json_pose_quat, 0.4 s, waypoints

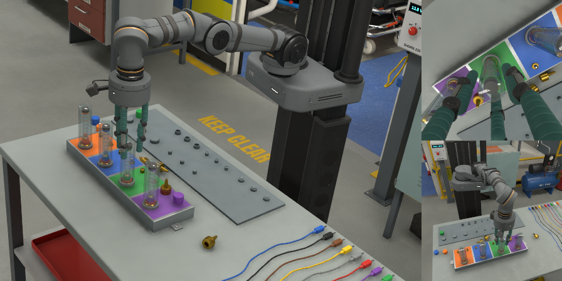R 664 202 146, 0 0 -100, 33 -94 0, 44. Base. Camera 1232 1496 990, -46 -74 -50, -87 48 9
{"arm": {"position": [0.664, 0.202, 0.146], "rotation": [0.000, 0.986, 0.167, -0.002], "gripper": 0.044}, "base": [0.000, 0.000, 0.000]}

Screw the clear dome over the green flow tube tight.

{"arm": {"position": [0.664, 0.203, 0.146], "rotation": [-0.002, 0.805, 0.593, -0.003], "gripper": 0.043}}
